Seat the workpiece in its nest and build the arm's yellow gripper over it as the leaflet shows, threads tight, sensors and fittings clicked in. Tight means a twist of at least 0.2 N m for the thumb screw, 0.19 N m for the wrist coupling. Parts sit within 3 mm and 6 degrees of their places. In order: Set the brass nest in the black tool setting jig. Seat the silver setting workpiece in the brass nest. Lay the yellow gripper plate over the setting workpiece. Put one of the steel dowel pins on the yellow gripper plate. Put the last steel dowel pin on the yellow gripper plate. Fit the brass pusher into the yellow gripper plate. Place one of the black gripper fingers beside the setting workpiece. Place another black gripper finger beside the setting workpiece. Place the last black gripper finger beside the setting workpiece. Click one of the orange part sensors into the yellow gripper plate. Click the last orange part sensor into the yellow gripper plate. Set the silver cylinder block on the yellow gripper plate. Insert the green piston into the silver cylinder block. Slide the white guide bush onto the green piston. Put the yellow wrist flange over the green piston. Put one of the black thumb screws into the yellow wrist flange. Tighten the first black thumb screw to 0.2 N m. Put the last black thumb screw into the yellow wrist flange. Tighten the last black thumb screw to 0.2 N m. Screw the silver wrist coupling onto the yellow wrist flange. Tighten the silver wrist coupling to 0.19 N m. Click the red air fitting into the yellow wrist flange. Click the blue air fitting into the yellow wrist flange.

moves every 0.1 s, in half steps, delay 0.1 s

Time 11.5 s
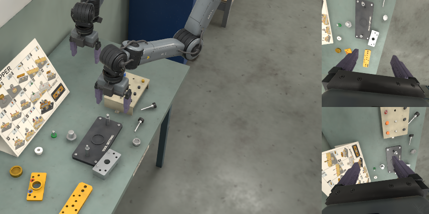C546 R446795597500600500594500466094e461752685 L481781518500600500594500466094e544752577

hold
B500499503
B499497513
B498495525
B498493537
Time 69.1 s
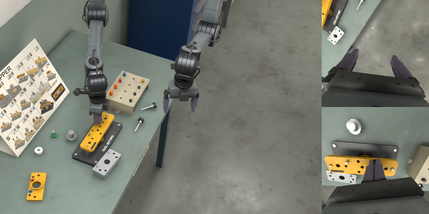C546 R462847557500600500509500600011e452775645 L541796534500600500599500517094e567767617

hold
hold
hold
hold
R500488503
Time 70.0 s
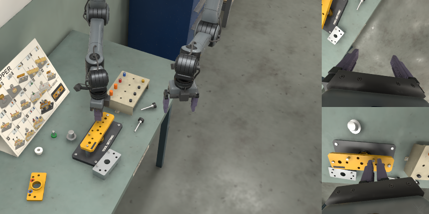C546 R465840562500600499509501600013e451774653 L541796534500600500599500517094e567767617

R554480591
R555486592
R557490591
R558494592
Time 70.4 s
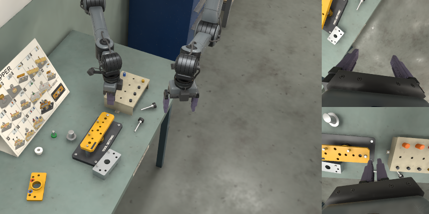C546 R477836582500600500509500600015e440768666 L541796534500600500599500517094e567767617

R558496592
R558498592
R560502593
R560506593
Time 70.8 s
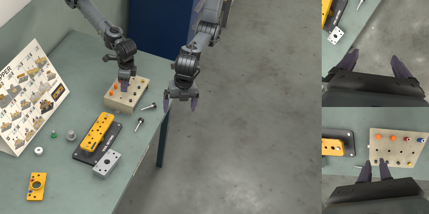C546 R488835600500600500509500600025e425765663 L541796534500600500599500517094e567767617

R559510590
R554514584
R547520574
R536522555
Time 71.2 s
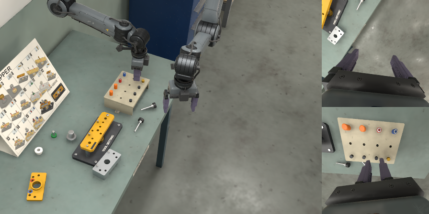C546 R501837623500600499509501600025e415766641 L541796534500600500599500517094e567767617

R523524535
R512520517
R506508505
hold
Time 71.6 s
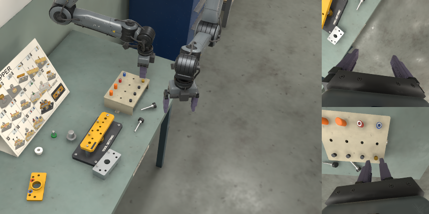C546 R506842630500600500509500600025e418767637 L541796534500600500599500517094e567767617

hold
hold
R500516500
R500532500
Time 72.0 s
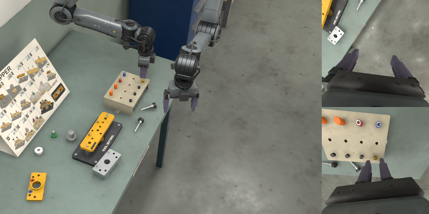C546 R506842630500600500509500600025e418767638 L541796534500600500599500517094e567767617

R500538500e512506517
R500536500e512506517
R500526500
R500516497
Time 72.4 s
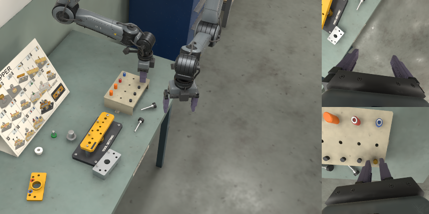C546 R506850630500600500509500600025e420768641 L541796535500600500599500517094e567767617

R498510499
hold
hold
R500498500500500500474
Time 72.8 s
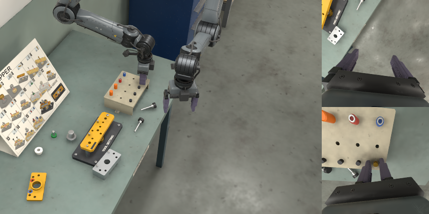C546 R506852630500600500509500600025e421768641 L541796534500600500599500517094e567767617

hold
hold
hold
hold
hold
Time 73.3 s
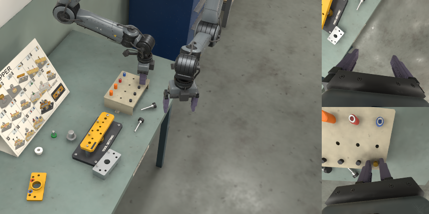C546 R506852630500600500509500600013e421768641 L541796534500600500599500517094e567767617

hold
hold
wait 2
R501482498
R501464498
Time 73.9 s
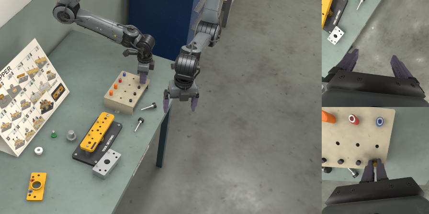C546 R506850630500600500509500600012e420768641 L541796534500600500599500517094e567767617

R498454499
R496452495
R488450476500502500500
R476452452500506500500
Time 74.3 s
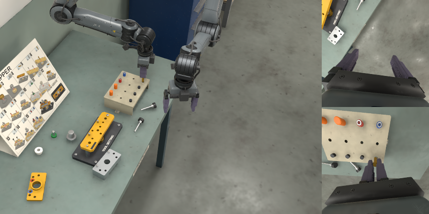C546 R505839627500600500509500600012e417767639 L541796534500600500599500517094e567767617

R466460432500506500500
R461472420499508502500
R457480412499508502500
R453482409499508502500
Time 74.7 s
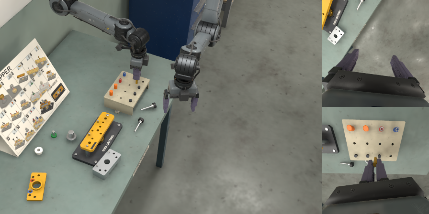C546 R497833613500600500514500599012e416765650 L541796534500600500599500517094e567767617

R452486411499508502500
R453490406497508500500
R453494406500508500500
R453496409500508500500
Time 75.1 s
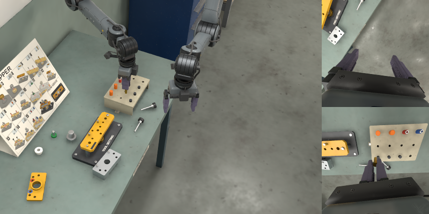C546 R485830590500600501521499598012e434768664 L541796534500600500599500517094e567767617

R456496409499508502500
R455498408499508502500
R453500406499508502500
R455504408499508502500
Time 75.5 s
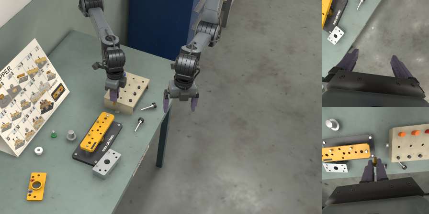C546 R475829570500600501527499596012e447773656 L541796534500600500599500517094e567767617

R456508409497508500500
R457510414498508499500
R461516425500506500500
R470522440499506502500
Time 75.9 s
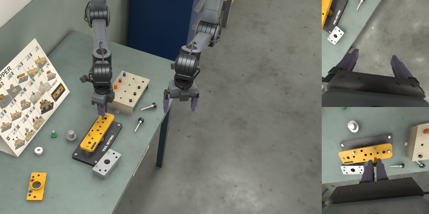C546 R465832551500600500533499595012e454776641 L541796534500600500599500517094e567767617

R482526464
R492526487
R500516497
R500506500
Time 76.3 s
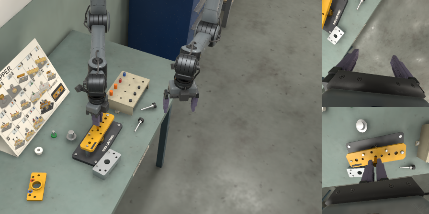C546 R463837546500600500534500594012e454776636 L541796534500600500599500517094e567767617

hold
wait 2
R502502501501500498500
R500504503
R499506502
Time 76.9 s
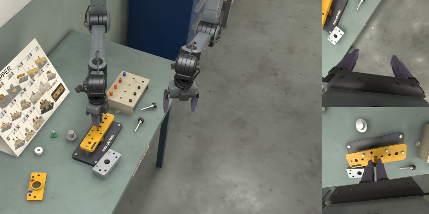C546 R463838546501600500534500594012e455776636 L541796534500600500599500517094e567767617

R497508500
R500510500
R500510500
R500510500
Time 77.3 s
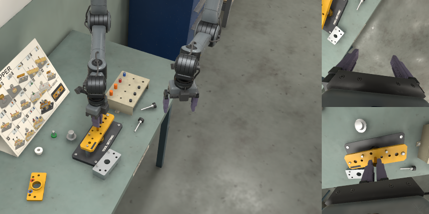C546 R463840547500600500534500594012e455776636 L541796534500600500599500517094e567767617

R500510500
R500508500
R500510500
R500510500
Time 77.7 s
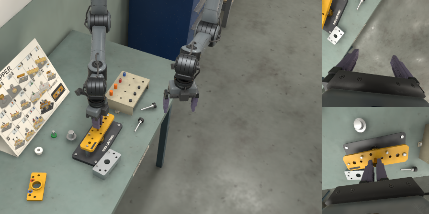C546 R463842547500600500534500594012e455776636 L541796534500600500599500517094e567767617

R500510500
R500510500
R500510500
R500508500
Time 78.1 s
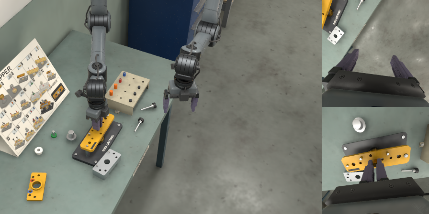C546 R463844547500600500534500594012e455776636 L541796534500600500599500517094e567767617

R500508500
R500510500
R500510500
R500510500
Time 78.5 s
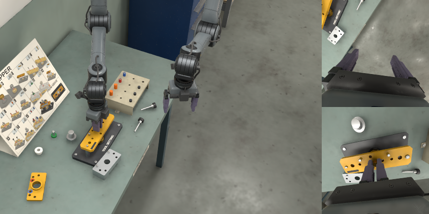C546 R463846547500600500534500594012e455776636 L541796534500600500599500517094e567767617

R500508500
R500504500
R500502500
hold
hold
R500500500
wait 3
R500500500500500500514
R500500500500500500507
hold
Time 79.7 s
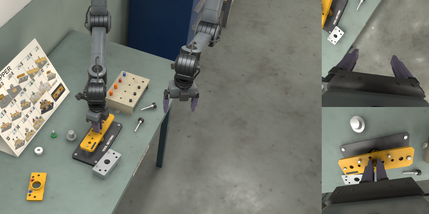C546 R463848547500600500534500594012e455776635 L541796534500600500599500517094e567767617

hold
hold
hold
R502492501
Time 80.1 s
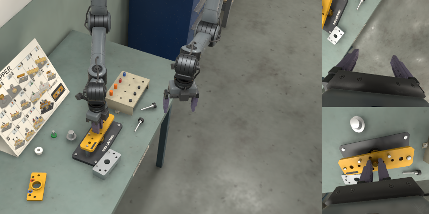C546 R463848547500600500534500594019e455776635 L541796534500600500599500517094e567767617

R504474505
R513460520
R530458550
R546466575502500501506
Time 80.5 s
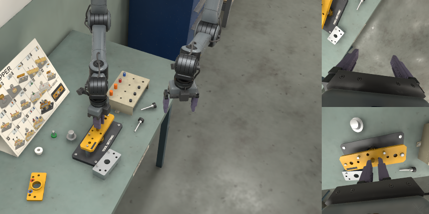C546 R466840552500600500534500594019e454776642 L541796534500600500599500517094e567767617

R555476587
R556486588
R558492589
R558498589
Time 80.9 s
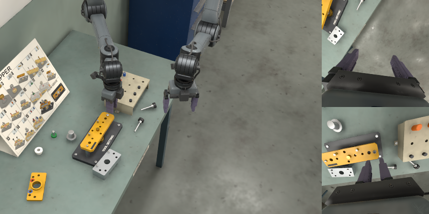C546 R479836572500600500534500594025e445773655 L541796534500600500599500517094e567767617

R556504588
R554508584
R547514574
R536520558
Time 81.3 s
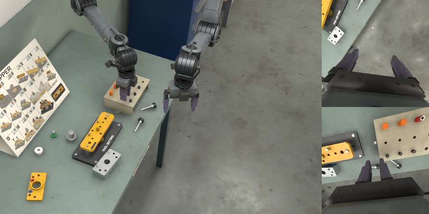C546 R490838590499600500534500594025e433769659 L541796534500600500599500517094e567767617

R525524537
R514520518
R505510506
hold
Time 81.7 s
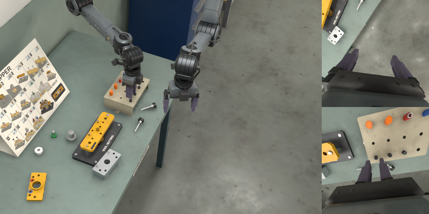C546 R494842596500600500534500594025e431769658 L541796534500600500599500517094e567767617

hold
hold
R500514500
R500530500
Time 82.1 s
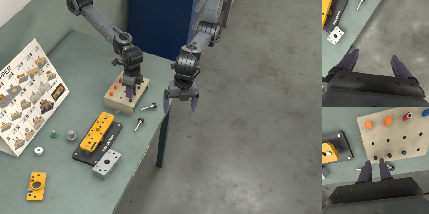C546 R493843596500600501534500594025e432769659 L541796534500600500599500517094e567767617

R500538500
R500536500
R500528500
R500518500498500499500
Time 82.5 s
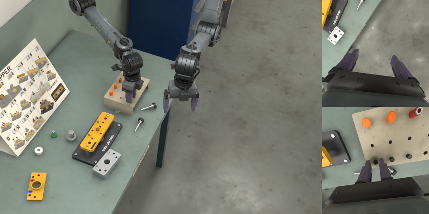C546 R494851596500600501534499594025e435770659 L541796534500600500599500517094e567767617

R500508500
hold
hold
R500500500500500500475
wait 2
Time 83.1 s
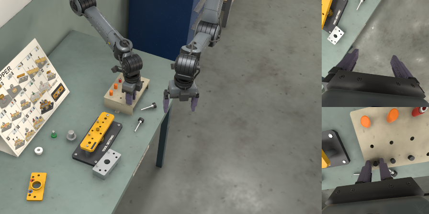C546 R494852596500600500534500594025e435770659 L541796534500600500599500517094e567767617

hold
hold
hold
hold
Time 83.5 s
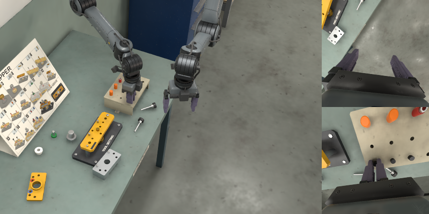C546 R494852596500600500534500594011e435770659 L541796534500600500599500517094e567767617

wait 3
R498480499
R498460499
R500450500
R498448496
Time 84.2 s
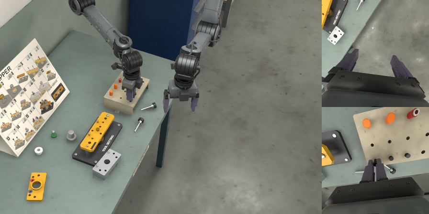C546 R494844596501600500534500594011e432769659 L541796534500600500599500517094e567767617

R488444483499496502500
R475444466500492500500
R459452441500488500500
R449464426500486500500
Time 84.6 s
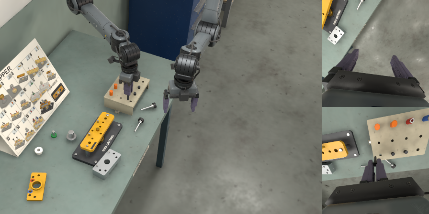C546 R488833588501600500529500596011e434769661 L541796534500600500599500517094e567767617

R440474414499484502500
R435482413499484502500e551518469
R434490412500484503500
R437494412499482502500
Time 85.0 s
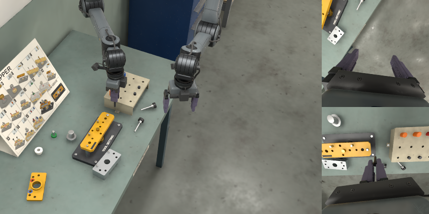C546 R474828569500600500517500599011e447773656 L541796534500600500599500517094e567767617

R437500412500482500500
R437506414500484500500
R445514423499486502500
R456522439499488502500
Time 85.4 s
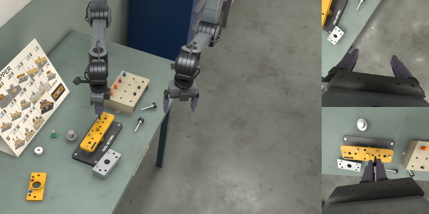C546 R461830550500600501504499600011e455776641 L541796534500600500599500517094e567767617

R473528462499492502500
R489528484
R497518498
R500506500
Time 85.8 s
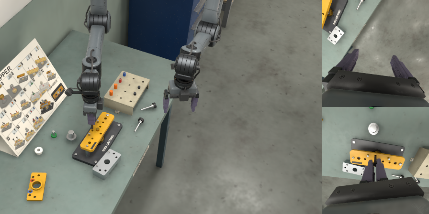C546 R458835545500600500500500600011e455776636 L541796534500600500599500517094e567767617

hold
R500500500
hold
R500502500
R500504500
R500506500
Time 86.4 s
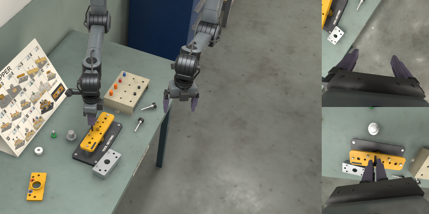C546 R458836545500600500500500600011e455776636 L541796534500600500599500517094e567767617

R500510500
R500512500
R500510500
R500510500
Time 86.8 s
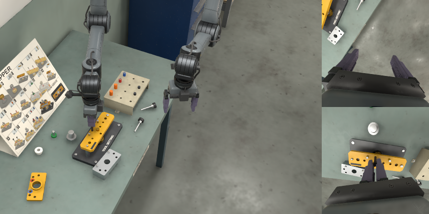C546 R458838545500600500500500600011e455776636 L541796534500600500599500517094e567767617

R500512500
R500510500
R500510500
R500510500
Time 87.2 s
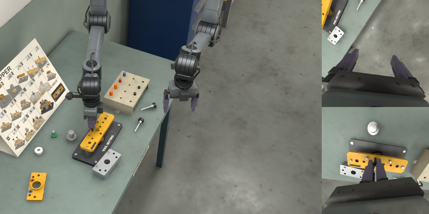C546 R458840545500600500500500600011e455776636 L541796534500600500599500517094e567767617

R500510500
R500510500
R500510500
R500510500
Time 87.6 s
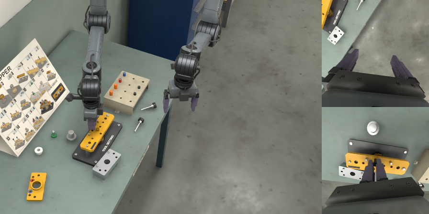C546 R458843546500600500500500600011e455776635 L541796534500600500599500517094e567767617

R500510500
R500510500
R500510500
R500510500
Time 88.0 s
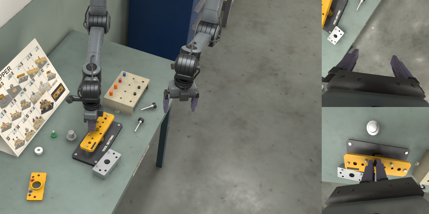C546 R458845546500600500500500600011e454776635 L541796534500600500599500517094e567767617

R500510500
R500512500
R500510500
R500506500
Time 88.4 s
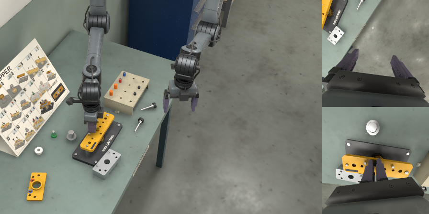C546 R458848546500600500500500600011e454776635 L541796534500600500599500517094e567767617

hold
hold
R500500500
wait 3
R500500500500500500514
R500500500500500500507
hold
hold
R502492501
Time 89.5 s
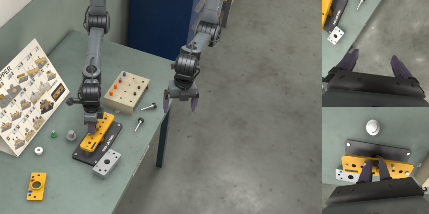C546 R458848546500600500500500600025e454776634 L541796534500600500599500517094e567767617

R503476502
R511462516500502500500
R527458541500506500500
R542464564500510500515
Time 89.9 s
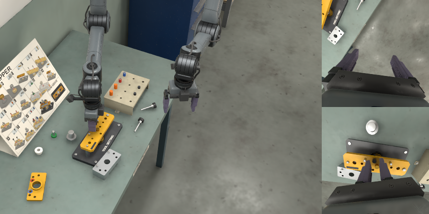C546 R459841548500600500502500600025e454776640 L541796534500600500599500517094e567767617

R549474578501514498500
R551482582501514498507
R554488581500512500500
R554494581500512500500
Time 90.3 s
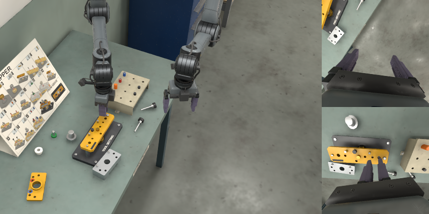C546 R470836565500600500512500599028e449773655 L541796534500600500599500517094e567767617

R554496581501512498500
R555498582501512498500
R555500582500514500500
R554504581500514500500
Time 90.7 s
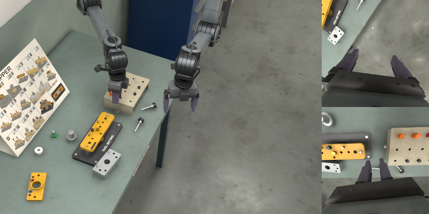C546 R483835584500600499521501598025e435769662 L541796534500600500599500517094e567767617

R553510578501512498500
R551514574501512498500
R543518563503510500500
R531520549501508498500
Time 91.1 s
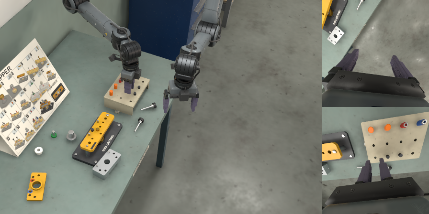C546 R494837601500600500531500595025e425767657 L541796534500600500599500517094e567767617

R521522531500506500500
R511518516
R505508504
R502502501
